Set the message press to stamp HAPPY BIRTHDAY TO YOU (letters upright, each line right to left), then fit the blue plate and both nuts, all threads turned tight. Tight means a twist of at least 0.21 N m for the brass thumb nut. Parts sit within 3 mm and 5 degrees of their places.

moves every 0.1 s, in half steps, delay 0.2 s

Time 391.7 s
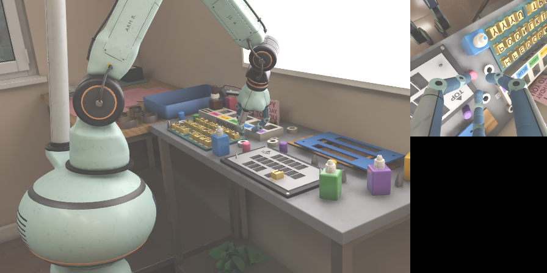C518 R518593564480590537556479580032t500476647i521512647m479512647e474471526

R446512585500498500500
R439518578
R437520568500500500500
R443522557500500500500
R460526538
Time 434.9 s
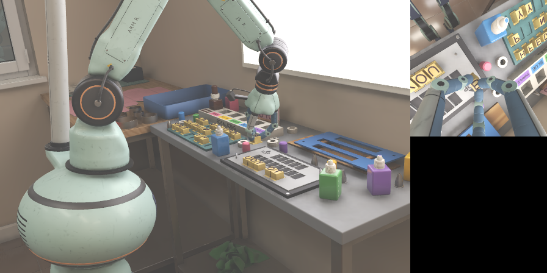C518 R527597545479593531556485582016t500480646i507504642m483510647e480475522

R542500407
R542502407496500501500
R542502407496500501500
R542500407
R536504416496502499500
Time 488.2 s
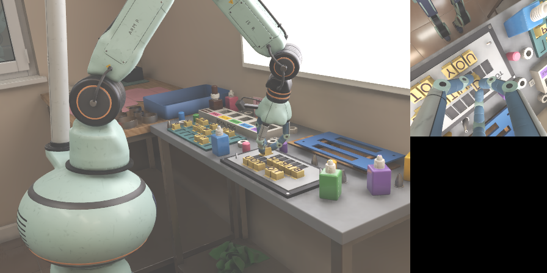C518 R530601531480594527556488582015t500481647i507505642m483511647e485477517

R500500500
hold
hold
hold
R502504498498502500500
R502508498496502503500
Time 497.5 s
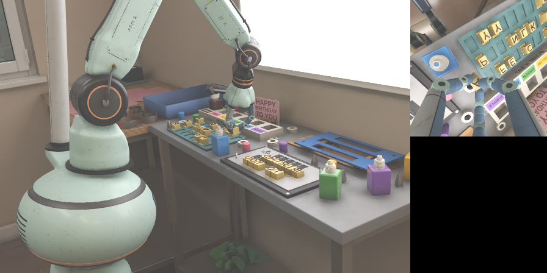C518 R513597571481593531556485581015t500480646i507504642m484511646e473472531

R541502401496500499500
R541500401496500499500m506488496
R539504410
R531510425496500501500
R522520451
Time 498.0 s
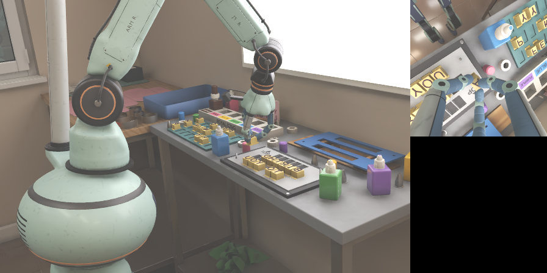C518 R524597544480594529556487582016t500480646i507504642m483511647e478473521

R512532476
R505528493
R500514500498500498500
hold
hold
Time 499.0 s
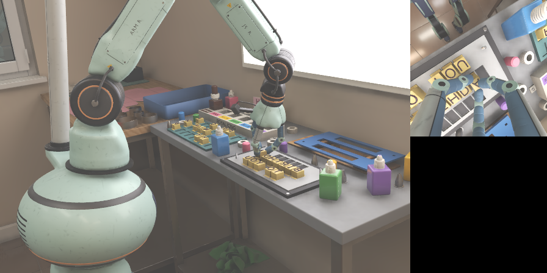C518 R527604537480595525555490583016t500480646i507504642m483510647e484477520

R500502500505498493500
R498500498506500489500
R496500499504500491500
R496500501
R500502500507500503500
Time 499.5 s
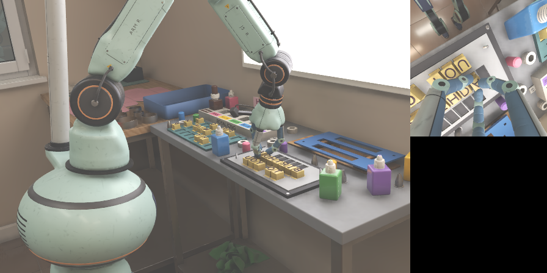C518 R526604537485595528553484583016t500480646i507504642m482510647e483476519

R501504496514500508500
R503506493516500509500
R503504493516500507500
R503502495509500504500
hold
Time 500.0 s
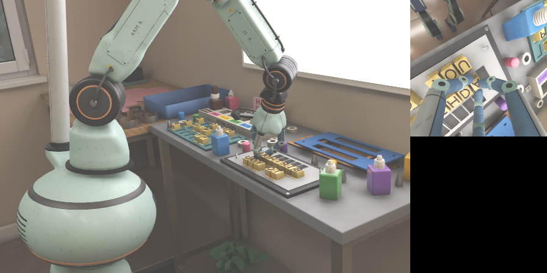C518 R527605536480590538554478581016t500480646i507504642m482510647e487479516

hold
Rt500506497m507492496
Rt500502499m502497499
Rt500499500i501501500m499500500
Rt500497500i503502500m497501500
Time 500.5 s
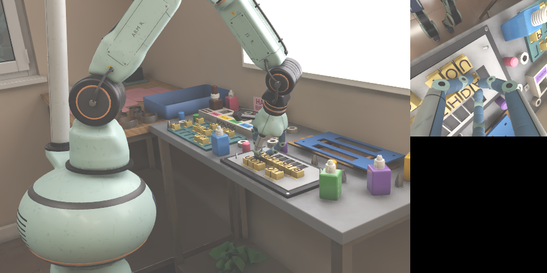C518 R527605536479590539554478581016t500480646i507504642m482511647e487479516

Rt500495500i505503501m495502500
Rt500494500i510506503m495503500
Rt500496500i511506504m497502500
Rt500499500i510506503
Rt500499500i506504502
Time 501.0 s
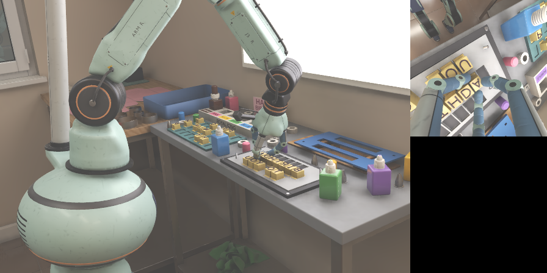C518 R527605536479590538554478581031t500474646i516509644m477513647e487479516

Ri504502501
Ri502501501
R500500502t500499501
hold
R502498502
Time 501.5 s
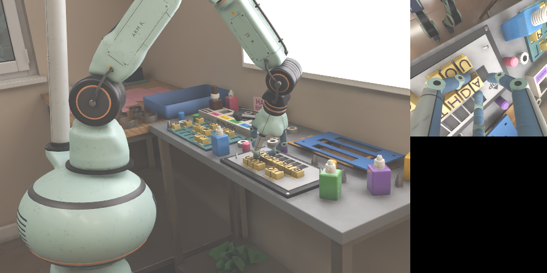C518 R527605536479590538554478581036t500474646i522513646m477514647e487479516

R502496500t500499500
R500482502
R497468507t500502499m502499499
R485464527t500506498i495497498m506496497
R471466552t500501500i500500501m501499499
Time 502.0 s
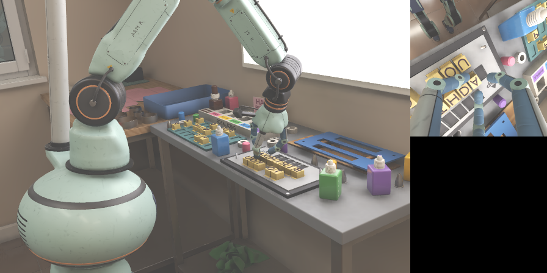C518 R527601537479590538554478581037t500473647i523513646m477513647e485477516

R460472572t500502500i496498499m504498499
R456480583498500500500t500498501i501501501m498501501
R453484588498502498500t500500501m499501501
R453482588
R452482586i501500500
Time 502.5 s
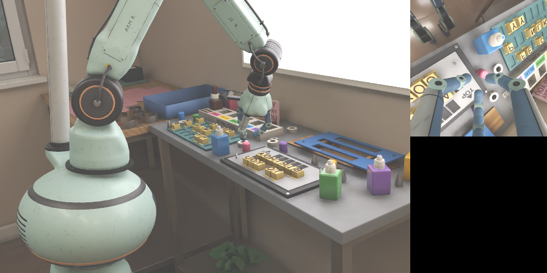C518 R517594556480591537555479581032t500475647i520512646m480512646e474471524

R450484586500500500500
R444490583
R434496575500500500500
R425508556500500500500
R420520541500502500500
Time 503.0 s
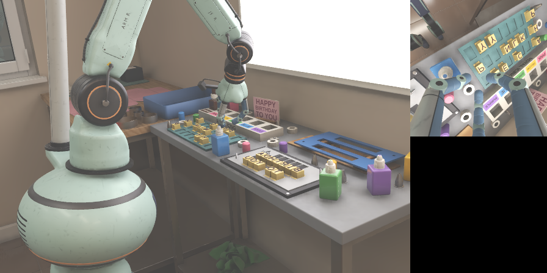C518 R502591579481591536555479581032t500476647i521512646m479512646e464467530

R432532527
R452538517500500500500
R475538509
R491534504
R496522501
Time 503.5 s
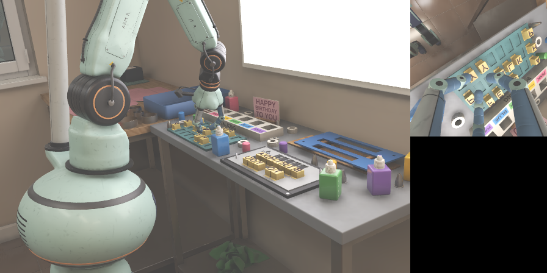C518 R487599586482592536555480581032t500476647i521512646m479512646e463468535

hold
hold
hold
R500508500
R500516498
R500518500
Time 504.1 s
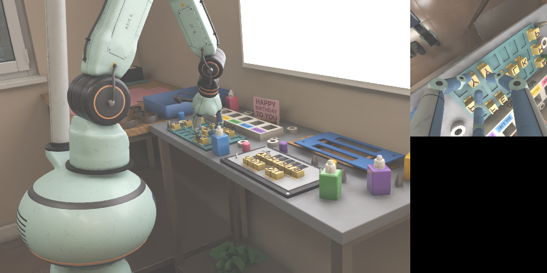C518 R486602587482592536555479581032t500476647i521512646m479512646e465469537

R500514500
R500508500
hold
hold
Rt500506499i496498500m504498500
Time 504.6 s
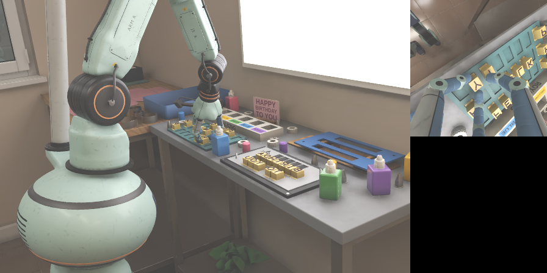C518 R486606586481592536555480581032t500476647i521512646m479512646e467471538

hold
Rt500506500i496498500m504497500
Rt500501500m500499500
Rt500503498i496498498m505496497
Rt500507496i493496496m509494495
R500498500t500509496i491495495m511492494
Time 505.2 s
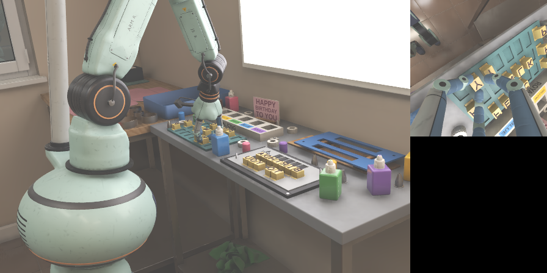C518 R486606586482592536555480581025t500480647i517510646m481512647e467471538

R500482500
R504462499
R521448494498500500500i499499500m507490496
R545442488
R569454475496500501500
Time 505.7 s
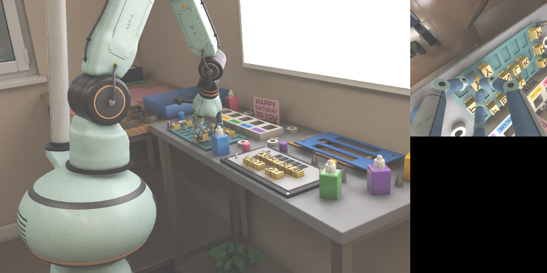C518 R487600586482592536555480581016t500481646i508505641m485513645e463468534

R584468460496500501500
R581488441494502501500
R569502422494500501500m506489496
R559512410494500501500
R554516405494500499500
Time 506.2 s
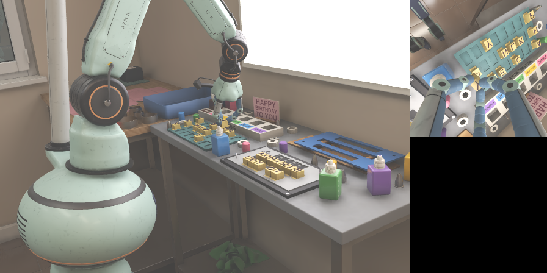C518 R506591575481593532556483581016t500481646i508504642m484513646e467468529

R550518406494500499500
R548520408494500499500
R543522421
R532524441496500501500
R518530466m506488496
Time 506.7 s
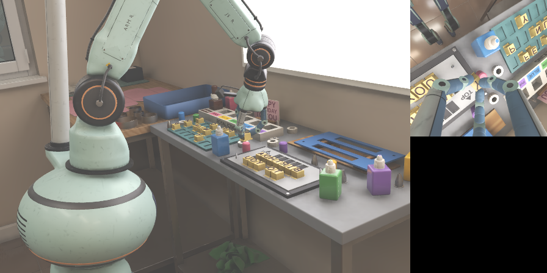C518 R520596549480594528556487582016t500481646i508504642m484512646e476472523

R508534486
R502524498
hold
hold
hold
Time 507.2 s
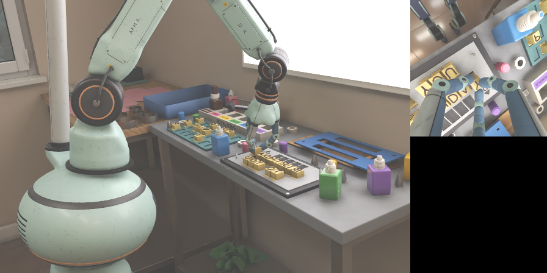C518 R524603543480594527556488582017t500481646i508504642m482511647e482475522

R498504498499500494500
R497510496501498492500
R498508498501498494500
R502502502
R500500502505500493500
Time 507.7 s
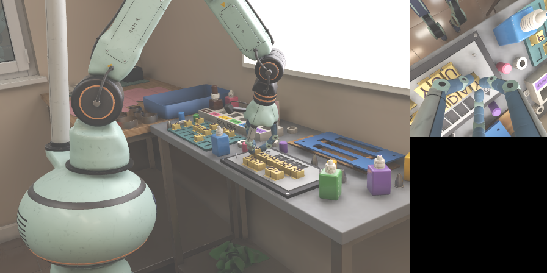C518 R523604542483595527554486583017t500481646i508504642m482511647e481475522

R498502498508500488500
R496502499504500491500m509490495
hold
R500502500507500503500
R502504498513500506500
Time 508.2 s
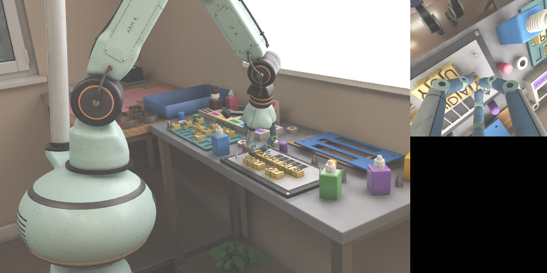C518 R523604542489595530553480582017t500481646i508504642m482511647e479474521

R503504493516498509500
R503504493516500509500
R501504496
R502502500504500501500
R500500500
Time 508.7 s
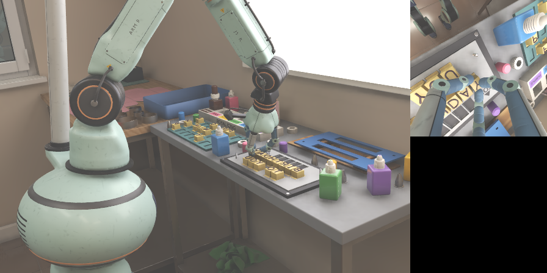C518 R523605541484590541555474579017t500481646i508504642m482511647e484477518

hold
hold
Rt500506498m507492496
Rt500502499m502497499
Rt500499500i501501500m499500500
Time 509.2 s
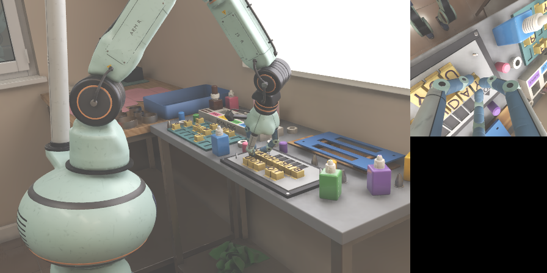C518 R523605541484589542554473579017t500481646i508504642m482511647e484477518

Rt500497500i503502500m497501500
Rt500495500i505503501m496502500
Rt500493500i510505503m495502500
Rt500496500i510506504m497501500
Rt500496501i508505503
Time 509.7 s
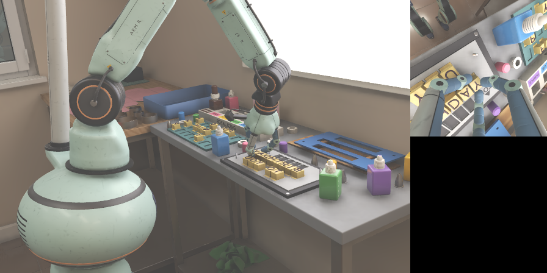C518 R523605541484590542554473579027t500476646i513507643m478513647e484477518

Ri505503502
Rt500496501i503502501
R500500500
Rt500495501
R500500500i501501500
R500500500
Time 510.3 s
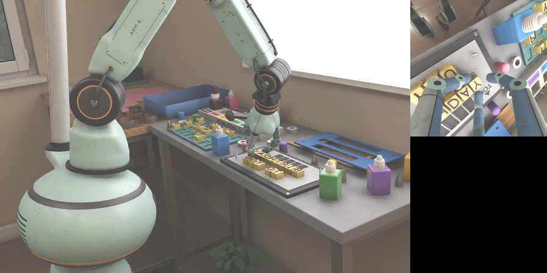C518 R524605542484590541554473579036t500475646i522513646m477514647e484477518

R500496500
R500482502t500496502
R497468507t500498501m501499500
R486464533498500500500t500504499i496497499m505497498
R473470562t500509497i491495497m510494496
R464478584t500503499i499499500m502499499
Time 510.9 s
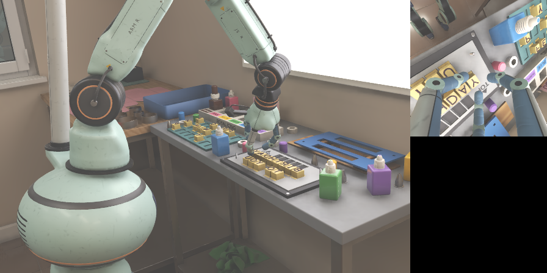C518 R523600543484590541555473579038t500471647i523513646m477513647e480474519

R460486593t500504499i497498499m504498499
R458488595498500502500t500499501i504502502m496502502
R458488595t500499501m496502502
R460490595
R458490595500500500500
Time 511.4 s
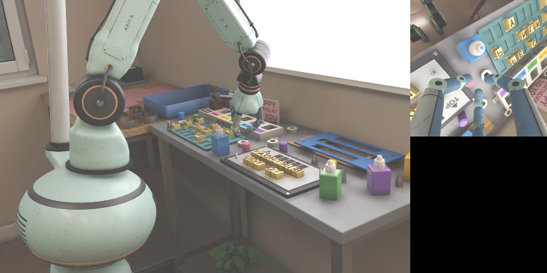C518 R513595567483590539555476580028t500477646i519511646m482511645e471470528

R456490593
R455494591500500500500
R454498592498500502500
R449502590
R447508589
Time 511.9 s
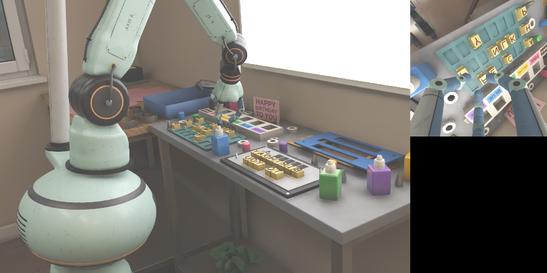C518 R502593593483591538555477580032t500476647i521512647m479512647e466470537

R444510585
R442512586500500500500
R442512586498500502500
R444512585
R444512585
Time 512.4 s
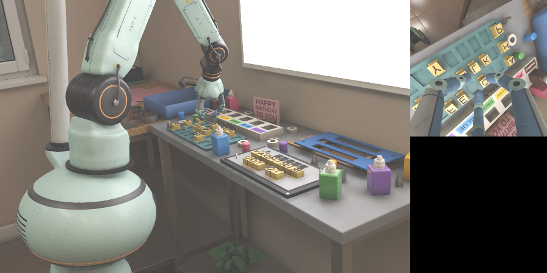C518 R487596617482591536555478581032t500476647i521512647m479512647e463474549

R445512581500500500500
R454512569
R470518546
R484524523
R496516509
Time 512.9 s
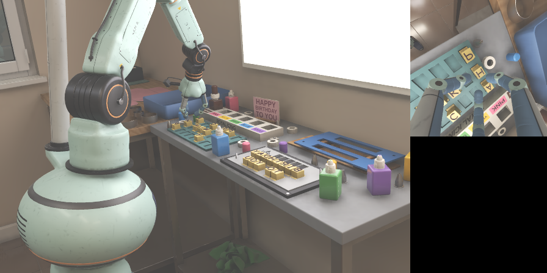C518 R473599638482592535555480581032t500476647i521512647m479512647e460480561

R498506502500500500500
hold
hold
hold
R502508500
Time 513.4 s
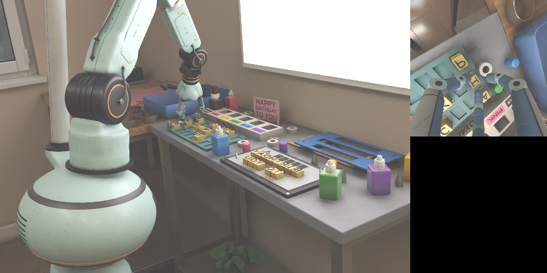C518 R472602640482592536555480581032t500476647i521512647m479512647e460481563

R502516500
R500518500
R498516500500502502500
hold
hold
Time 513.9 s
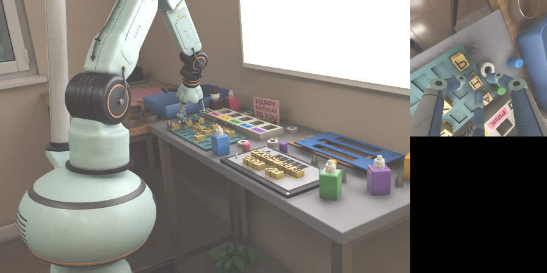C518 R472606640481591536556480581032t500476647i521512647m479512647e461483564

R502500500
Rt500505500i496498500m504498500
hold
Rt500505500i495497500m505497500
Rt500502499i498499499m502498499
Rt500505497i495497497m506496496
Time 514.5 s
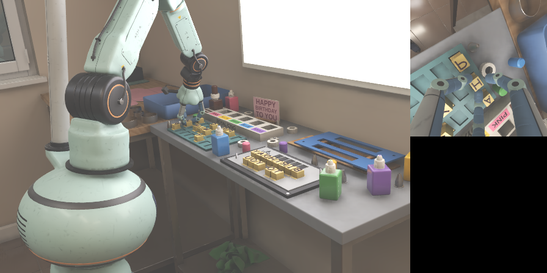C518 R472606640481591536556480580027t500479647i518510647m481511647e462483564

Rt500508496i492495495m510493494
R498490500i492495496m511493495
R500470500t500508497
R508458488m508491496
R519456468t500505498i502502501m502492498
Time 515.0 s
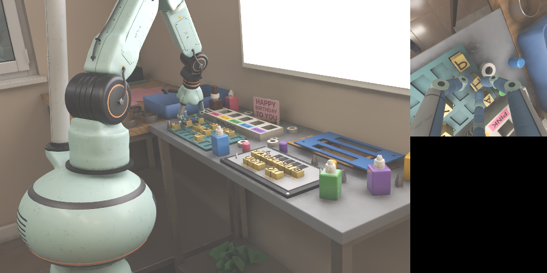C518 R472604640481591536556480580017t500480646i509505642m485512646e461482563

R535466447498500500500t500503499i505503503m499493499
R549484424
R559498412m502493498
R561502410496500501500m503495498
R559500410i500500499m505494497
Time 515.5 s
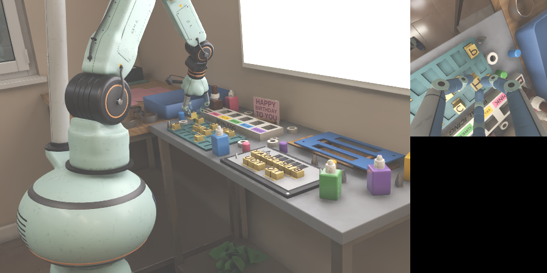C518 R481596626481592536556480580021t500480646i512507644m482511646e463475551

R559500408t500505498i498499499m506494497
R561502408496500499500t500506497i497499498m507493496
R561502410t500507497i497498498m508492496
R561502408t500508497i497498498
R559502410496500501500i497498499m509491495
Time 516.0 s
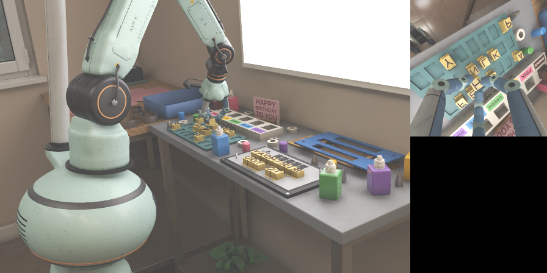C518 R497596601481592534556482581019t500480646i511506643m483511646e468472540

R559500410
R561500410496500499500m508490495
R561502408
R561502410496498499500
R561502410
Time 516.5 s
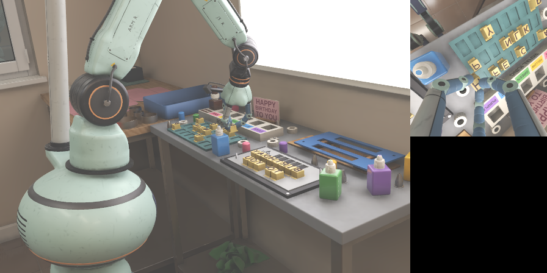C518 R513596576481593532556484581016t500480646i508504642m483511646e473472531

R561502410496500501500
R561500410
R561500408496500501500
R561500408496500499500t500507497i502501501m505490496
R559502410t500508497i501501500m506489496
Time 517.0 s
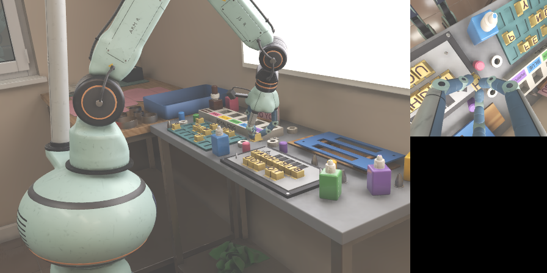C518 R529596550480593530556486582016t500480646i507504642m483511646e482476523

R559502410496500499500t500507497i502501500m505490496
R559500412t500508497i500500499m507490496
R555504419m508490495
R545510433498500500500i499499500
R530520454t500507497i501500501m506491496
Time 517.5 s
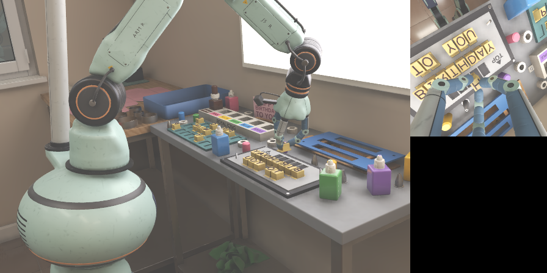C518 R545596525480594528556487582017t500480646i509505642m482511646e491482513

R515530479i502501502m505492497
R505528495t500504499i505503503m502495499
hold
R500502500
Rm503495498
